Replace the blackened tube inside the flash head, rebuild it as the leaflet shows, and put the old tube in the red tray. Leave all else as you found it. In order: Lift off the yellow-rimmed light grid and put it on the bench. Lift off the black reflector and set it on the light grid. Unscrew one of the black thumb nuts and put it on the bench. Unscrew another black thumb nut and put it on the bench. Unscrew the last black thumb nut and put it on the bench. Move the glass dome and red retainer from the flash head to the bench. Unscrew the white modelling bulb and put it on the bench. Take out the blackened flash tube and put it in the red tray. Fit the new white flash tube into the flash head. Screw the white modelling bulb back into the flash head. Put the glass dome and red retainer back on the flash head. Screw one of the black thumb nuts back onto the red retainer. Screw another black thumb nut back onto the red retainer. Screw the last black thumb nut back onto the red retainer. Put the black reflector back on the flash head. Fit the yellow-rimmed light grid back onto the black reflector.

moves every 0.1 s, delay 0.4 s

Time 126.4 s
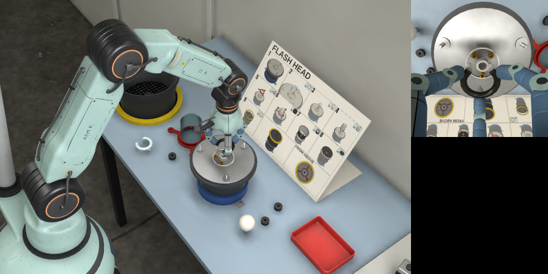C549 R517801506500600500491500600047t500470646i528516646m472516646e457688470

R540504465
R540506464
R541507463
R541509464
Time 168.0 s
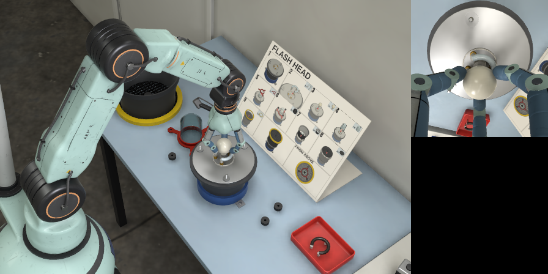C549 R514804508500600500595500531040t500473647i525514647m476514647e456689471

R500500500500530499500i490496497
R500500500500530499500
R500500500500531500500
R500500500500531500500
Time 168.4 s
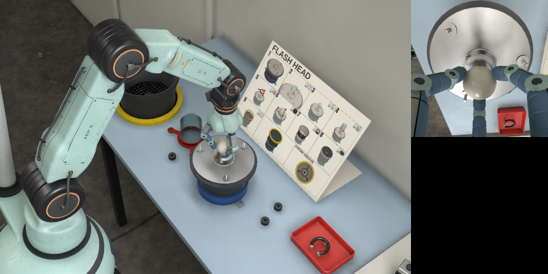C549 R514804509500600500599500485038t500473646i524513646m477513646e457689471

R500500500500530500500
R500500500500530500500
R500500500500531500500
R500500500499531500500
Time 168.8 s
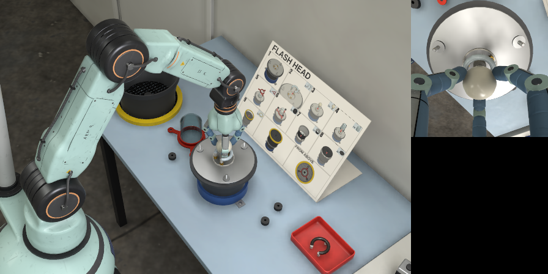C549 R514804509500600500582500442038t500473646i524513646m477513646e457689471

R500500500499531500500
R500500500500530499500
R500500500500530499500
R500500500500530500500
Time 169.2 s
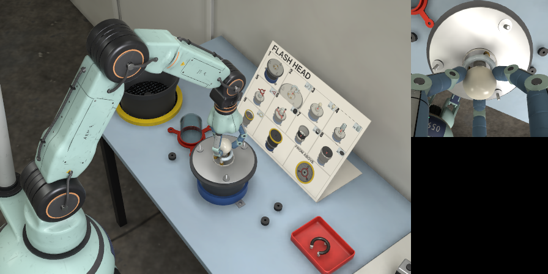C549 R514804509500600500547500412038t500473646i524513646m477513646e457689471

R501500500500530500500
R501500500500530500500
R500500500500531500500
R500500499500536500500i489499496
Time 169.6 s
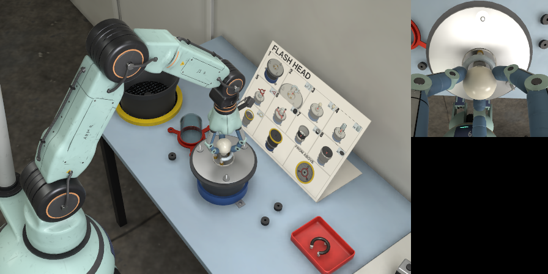C549 R514804509500600500503500400038t500473646i524513646m477513646e457689471

R500500499500538500500i488500496m508491497
R500500500499526500500
Ri489501497m505487497
R500501500500502500500
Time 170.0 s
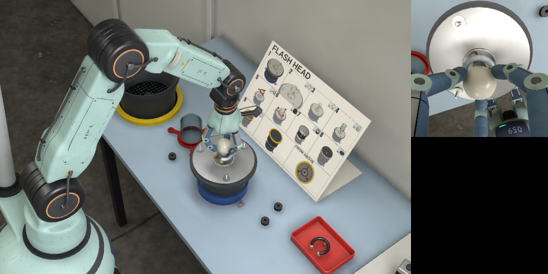C549 R514804509500600500456500410038t500473646i525511646m479516646e457689471

Ri489502497m503484496
hold
Rt500505498i492502498m505492497
Rt500502499i498500499m501497499
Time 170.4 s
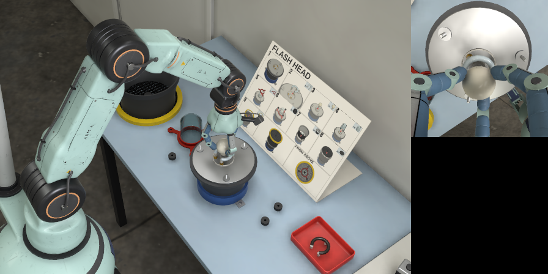C549 R514804508500600500437500422037t500473646i523511646m480518646e457689471

Rt500499500i501500500m501503500
Rt500497500i503501500m499503500
Rt500495500i504502500m497504500
Rt500490500i508506500m489504500
Rt500493501i507506501m490501500
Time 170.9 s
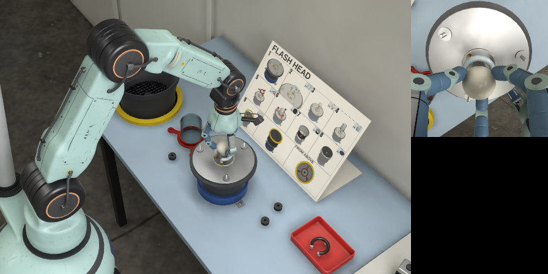C549 R514804508500600500437500422040t500472646i525512646m479518646e457689471

Ri504504501m493499500
R500498500m497498500
R500489500i500501500
R500479500
R500473501
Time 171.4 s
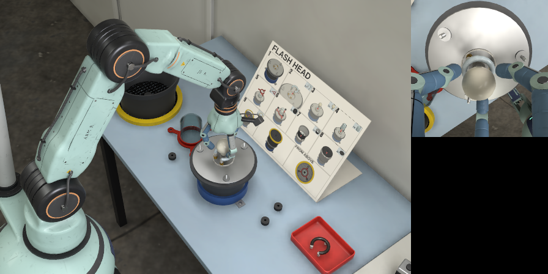C549 R514804508500600500437500423057t500463647i531517646m470521647e457689471

R499474502500497500500t500495500i505503500m495502500
R497482507500486500500t500489500i510506500m490505500
R494490513500473500500
R491495519500461500500
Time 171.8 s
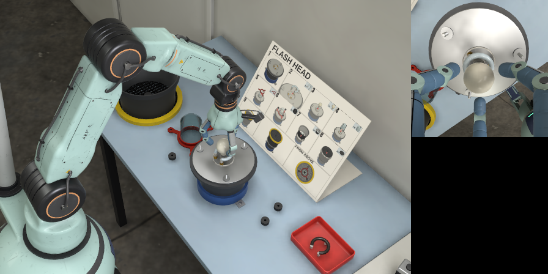C549 R514798508500600500437500423058t500463647i532518646m468519647e453686469

R489498522500455501500
R488501523500453501500
R487502524500452500500
R488503524500452500500
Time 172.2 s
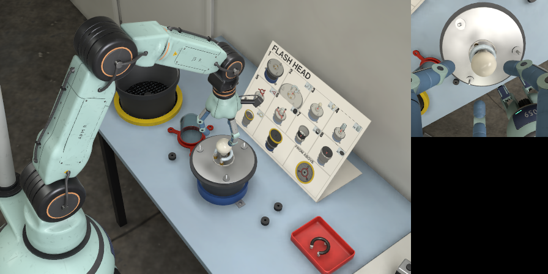C549 R512791513500600500462500408077t500453647i540523646m460523647e451685470

R488503523500453501500
R488504523500453501500
R488505524501451501500
R488506523501451500500
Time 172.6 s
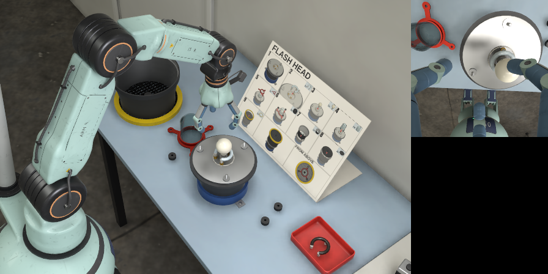C549 R507791523500600500533500405080t500452647i541524646m458524647e450686474

R488508522500452500500
R488509522500452501500
R489510523500452501500
R489511522501451501500
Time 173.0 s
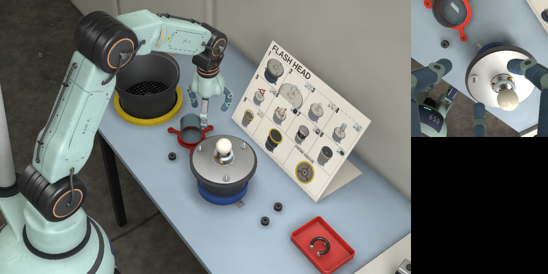C549 R501793533500600500587500451080t500452647i541524646m458524647e450688479

R489513520501452501500
R490515518500453500500
R491517518500452500500
R492520516500452501500
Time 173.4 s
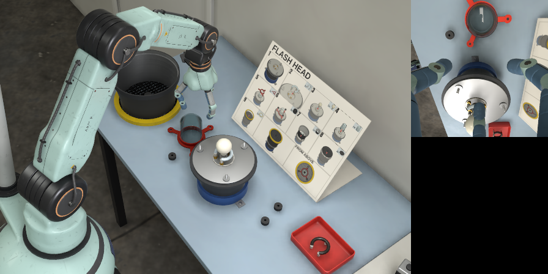C549 R496797543500600499598500522080t500452647i542524646m458524647e451692485

R493522513500453501500
R495524510501452500500
R496524507501456500500
R497522504500472500500
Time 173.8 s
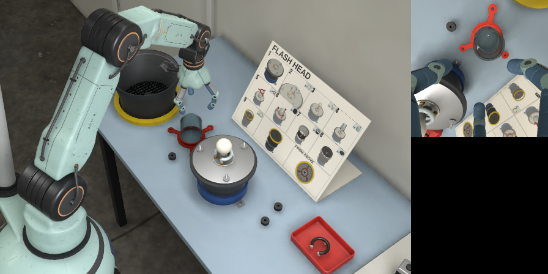C549 R492804551500600499559500581080t500452647i542524646m458524647e452696491

R499517502500489500500
R500510500
hold
hold
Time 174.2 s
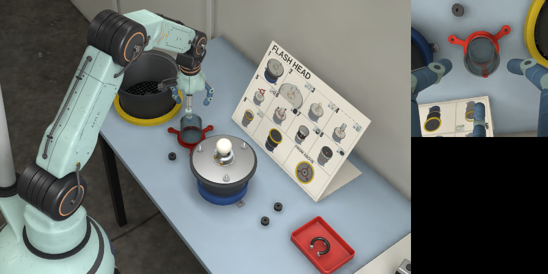C549 R490815555500600500496500600080t500452647i542524646m458524647e453701496

hold
R499508500
R499517500
R499524500
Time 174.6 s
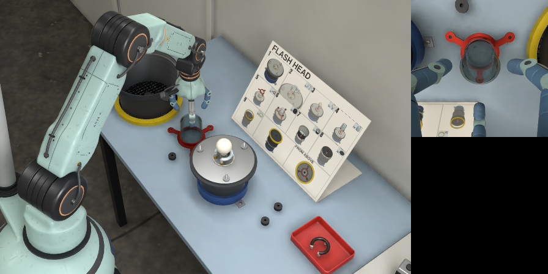C549 R490818555500600500492500600080t500452647i542524646m458524647e454702497

R500526500t500505500i496497500m504498500
R500523499
R500516500501501500500t500505500m504498500
R500508500t500505499i496498500m504498500
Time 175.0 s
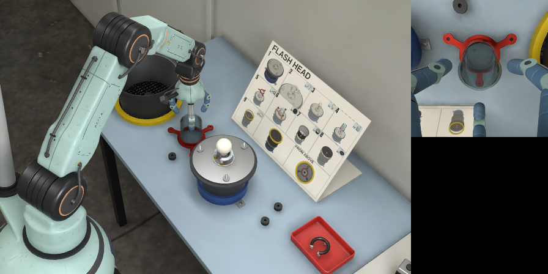C549 R490825555500600500492500600080t500452647i542524646m458524647e455705500

R500502500t500506499i496498500m504498500
Ri496498500m504497500
Rt500499500i496498500m500499500
Rt500503499i495497499m505497499
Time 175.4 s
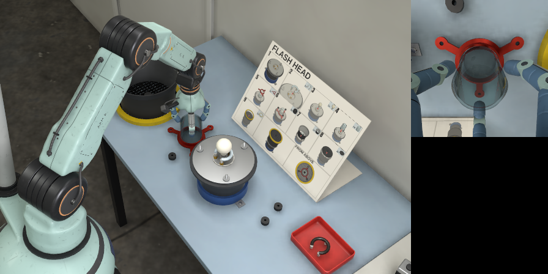C549 R490832555500600500493500600071t500458647i538521646m462522647e457709502

Rt500510498i487493497m514492497
R500499500t500518496i480489494m522488493
R500491500i479488493m523488492
R500481500m522488493
R500468500
R500457499m521487493
R501451498
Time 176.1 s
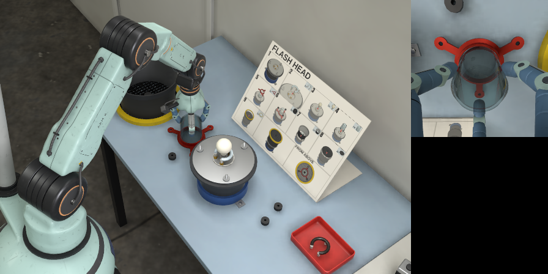C549 R490832555500600500493500600064t500461646i534520646m465520647e457708501

R502448498
R503447496
R504449494
R505450491
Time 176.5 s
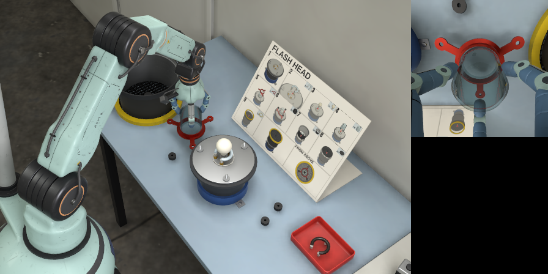C549 R490816555500600501493499600064t500461646i535519646m465521646e453699495

R507450488
R510456482
R513465476
R517478469499499500500
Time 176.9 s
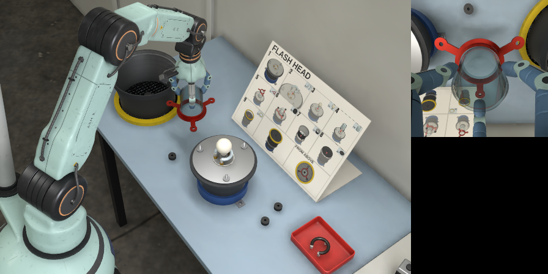C549 R491794552500600501492499600064t500461646i535519646m465520646e448691486

R520491464
R522498459
R524500455
R524502454500500500500
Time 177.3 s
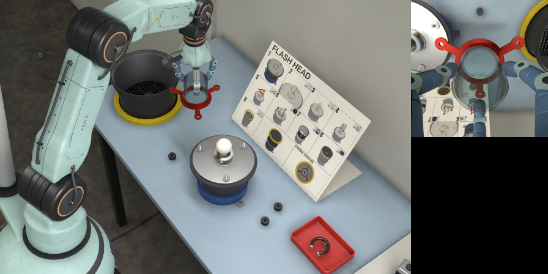C549 R496776544500600501492499600064t500461646i535519646m465520646e445686477

R523504455
R520507461
R516510469
R510514482
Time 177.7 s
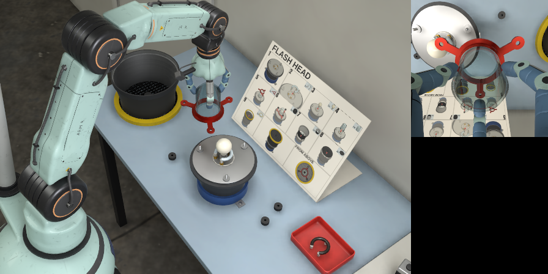C549 R506776525500600501492499600064t500461646i535519646m465520646e446683469

R504519492
R501522498
R500523500
R500521501
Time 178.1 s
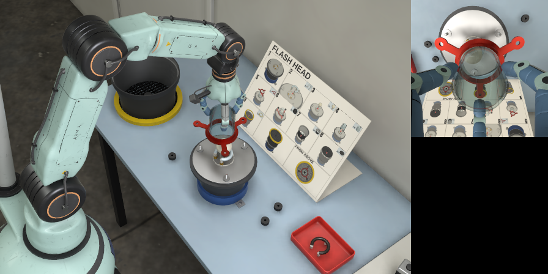C549 R514779510500600501491499600064t500461646i535519646m465520646e448683466

R499517500
R499509500
R500502500
hold
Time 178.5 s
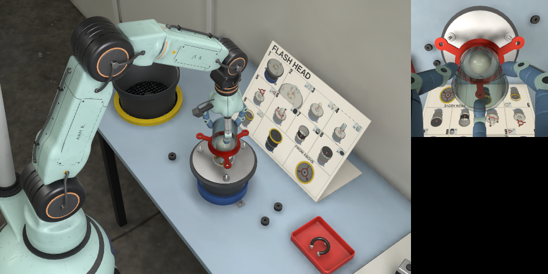C549 R514789509500600500492500600064t500461646i535519646m465520646e451685468

hold
R500500500t500516495i478490493
R500501501499501501500
R500503501498502501500
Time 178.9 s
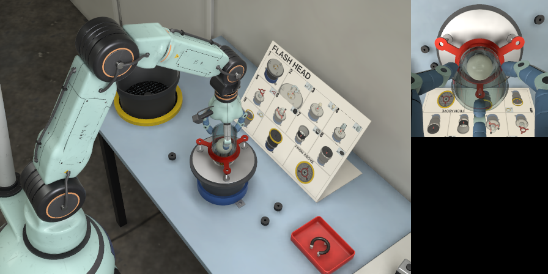C549 R514793509500600500492500600064t500461646i535519646m465520646e452685468

R500505501499501500500
R500505500
R500505500
R500505500
R500505500
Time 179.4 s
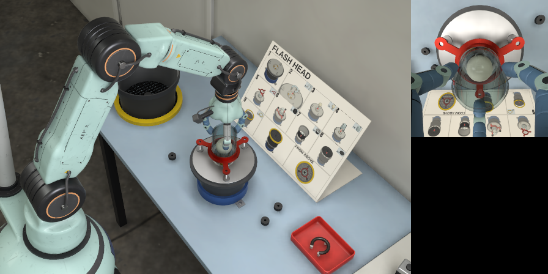C549 R514794509499600499493501600064t500462646i534520646m465520646e453686469

R500505500
R500505500
R500505500
R499505500i479488493
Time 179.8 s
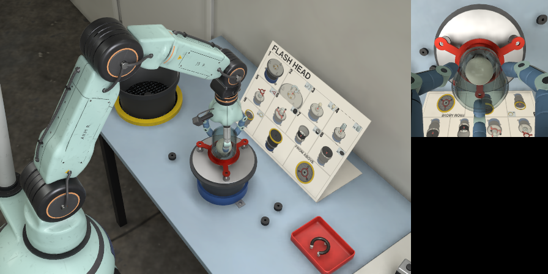C549 R514797509500600499493501600064t500462646i534520646m465520646e454687470

R499505500
R500505500
R500505499
R500505500
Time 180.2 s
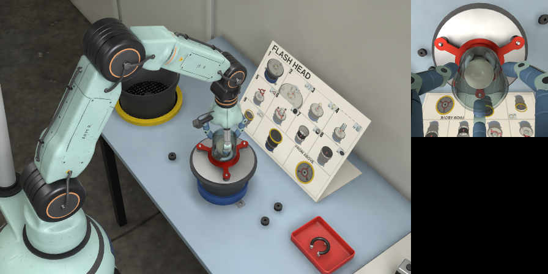C549 R514799509500600499493501600064t500462646i534520646m465520646e455688471

R500499501
hold
hold
hold
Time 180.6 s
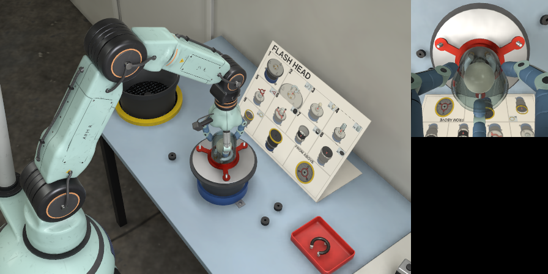C549 R514801509500600499493501600063t500461646i534519646m465520646e456688471

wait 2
R500500500t500510498i487494497m513493497
Rt500502500i498499500m502499500
Rt500498500i501501500m499501500
Rt500496500i503502500m497502500
Rt500494500i505503500m495503500
Rt500494500i505504500m495503500
Rt500496500i503503500m497502500
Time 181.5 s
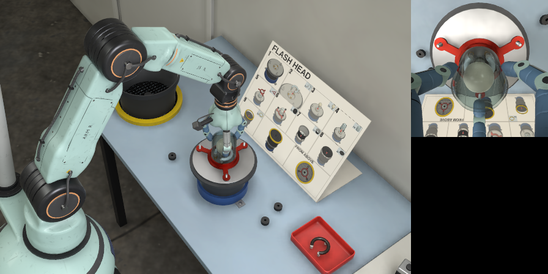C549 R514801509500600499493501600066t500460646i536520646m464521646e456688471

Rm499501500
R500496499
R500487499
R500478500
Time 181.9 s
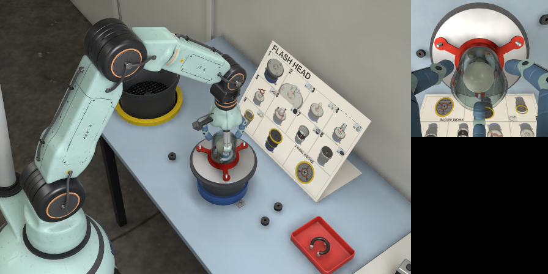C549 R514801509500600499493501600078t500453646i540523646m459523646e456688471

R500473500
R502474498t500509500i492495500m508495500
R507481493t500512500i490494500m510494500
R514489485t500512500i490494500m510494500
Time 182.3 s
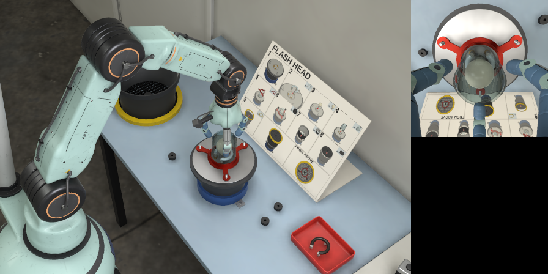C549 R514795509500600499493501600078t500453646i540524646m459524646e453686469

R523495474t500512500i490494500m510494500
R530499466t500512500i490494500m510494500
R532502462t500501500i498498500m502499500
R532506462500499500500t500506498i491495497m509495497
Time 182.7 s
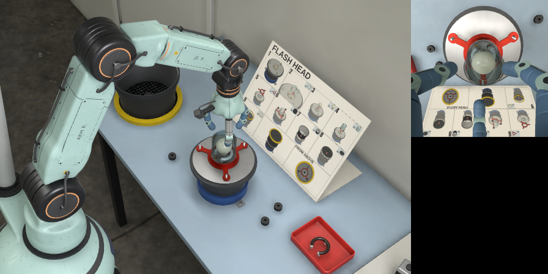C549 R517787506500600499493501600059t500463646i532519647m467519647e451685467

R531513464t500501500i499499500m502499500
R528522468t500508498i492495497m509495497
R523532473t500511497i487493495m513493495
R519540478t500500501i499500500m501500500
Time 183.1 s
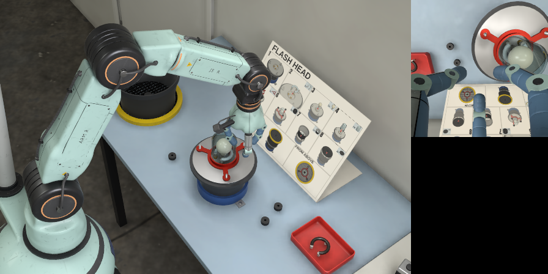C549 R531788490499600500492500600043t500471646i525514646m474515646e458687463

R514546483500500499500t500504499i495497499m505497499
R509549488t500494503i507504504m493504504
R505550493
R503549496500499499500
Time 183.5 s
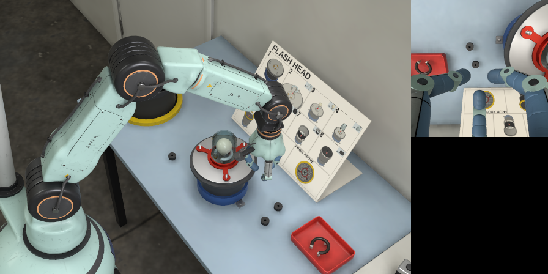C549 R541801478499600499492500600020t500481644i514509643m485509643e470694461

R501546498
R500541499
R500529500
R500517500
